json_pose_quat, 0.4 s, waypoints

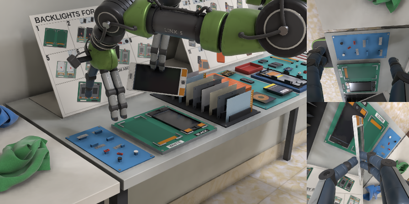R 480 95 965, -8 26 -96, -59 77 26, 0, tips 0 -8 144, 12 8 146, -12 9 146. L 431 319 933, -1 0 -100, 99 -15 -1, 126, tips 0 75 145, 12 -74 147, -12 -74 147. Base. Camera -379 924 1366, 67 -63 -39, -68 -73 3
{"right": {"position": [0.480, 0.095, 0.965], "rotation": [0.005, -0.313, 0.940, 0.139], "gripper": 0.000, "thumb": [0.000, -0.008, 0.144], "index": [0.012, 0.008, 0.146], "middle": [-0.012, 0.009, 0.146]}, "left": {"position": [0.431, 0.319, 0.933], "rotation": [0.002, -0.758, -0.652, 0.002], "gripper": 0.126, "thumb": [0.000, 0.075, 0.145], "index": [0.012, -0.074, 0.147], "middle": [-0.012, -0.074, 0.147]}, "base": [0.000, 0.000, 0.000]}

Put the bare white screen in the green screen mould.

{"right": {"position": [0.443, 0.147, 0.941], "rotation": [0.003, -0.149, 0.971, 0.185], "thumb": [0.000, 0.001, 0.140], "index": [0.012, 0.000, 0.143], "middle": [-0.012, 0.002, 0.143]}}
